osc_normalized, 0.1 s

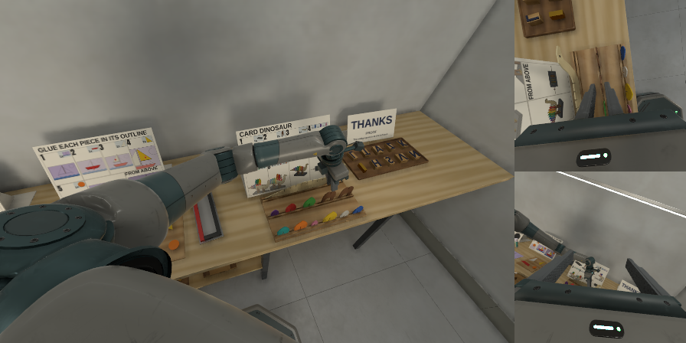R 396 -361 646, 50 86 -7, 85 -48 21, 128. L 680 -8 138, 21 -22 -95, -72 -69 0, 22. Base. Head 27 49. Camera 124 33 776, 58 30 -76, 46 -89 0

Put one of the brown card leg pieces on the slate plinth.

[0.000, 0.000, 0.000, 0.000, 0.000, 0.000, -1.00, 0.004, -0.004, -0.078, 0.000, 0.000, 0.000, 0.66, 0.000, 0.000, 0.000, 0.000, 0.000]
